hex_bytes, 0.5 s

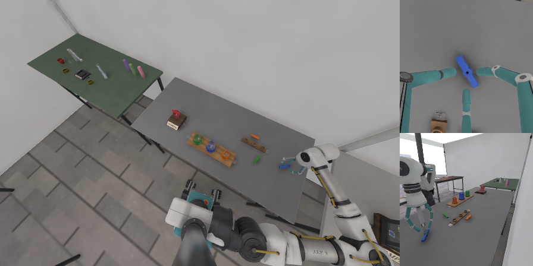R 577 894 180, 0 100 0, -77 0 -63, 40, tips 0 -27 199, 23 14 200, -23 13 200. Base. Camera 943, -1 91 42, 100 1 0

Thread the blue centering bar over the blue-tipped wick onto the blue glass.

7F97F29407E87EB800CAA80081E8017D97E58018287E7801800800800
